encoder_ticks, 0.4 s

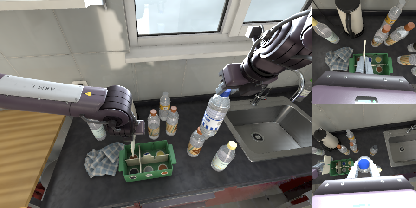R joints 146 57 -113 124 -79 12 -29, 480 -218 1259, 50 5 -86, 9 -100 0, 31. L joints 109 31 -112 122 -72 -23 1, 481 97 1046, 50 2 -87, 3 -100 -1, 3. Torso joints 812. Base. Head 0 44. Camera 139 -2 1527, 72 0 -69, 0 -100 0
3710,2697,764,3459,1148,2182,1716,31,3287,2396,772,3430,1230,1791,2057,3,812,0,0,2048,2048,2543

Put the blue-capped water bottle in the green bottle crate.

3712,2697,765,3462,1148,2182,1717,0,3249,2144,723,3311,1229,1796,2261,0,813,0,0,2048,2049,2543
